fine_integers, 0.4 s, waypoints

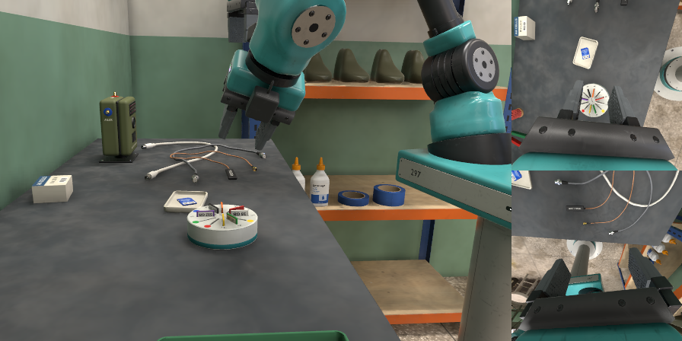R 532 -283 1078, 0 0 -100, 0 -100 0, 94. L 646 47 941, 15 -56 -82, -93 20 -31, 42. Camera 843 623 1046, -34 -90 -26, -94 35 2
53249,-28269,107783,31408,3,-2,9400,64585,4746,94128,16646,-22543,8289,4233

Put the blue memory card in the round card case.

53244,-28266,107786,31416,3,-1,9400,67739,-4124,90168,20734,-15842,8969,4233
